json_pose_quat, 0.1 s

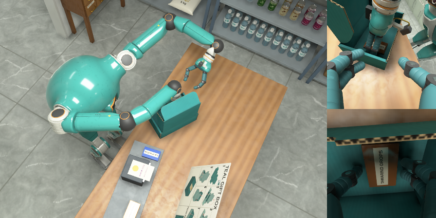R 445 233 25, 15 -2 -99, 38 92 4, 63, tips 0 -41 146, 12 40 146, -12 40 147. L 434 370 159, -5 -79 -61, -100 7 0, 56, tips 0 37 146, 12 -36 147, -12 -36 147. Base. Camera 803 -440 1572, -25 37 -89, 79 61 4
{"right": {"position": [0.445, 0.233, 0.025], "rotation": [0.077, 0.195, 0.978, 0.004], "gripper": 0.063, "thumb": [0.000, -0.041, 0.146], "index": [0.012, 0.040, 0.146], "middle": [-0.012, 0.040, 0.147]}, "left": {"position": [0.434, 0.370, 0.159], "rotation": [0.322, 0.613, -0.655, 0.302], "gripper": 0.056, "thumb": [0.000, 0.037, 0.146], "index": [0.012, -0.036, 0.147], "middle": [-0.012, -0.036, 0.147]}, "base": [0.000, 0.000, 0.000]}

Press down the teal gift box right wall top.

{"right": {"position": [0.442, 0.234, 0.049], "rotation": [0.103, 0.194, 0.976, -0.003], "gripper": 0.064, "thumb": [0.000, -0.040, 0.146]}, "left": {"index": [0.012, -0.037, 0.147]}}
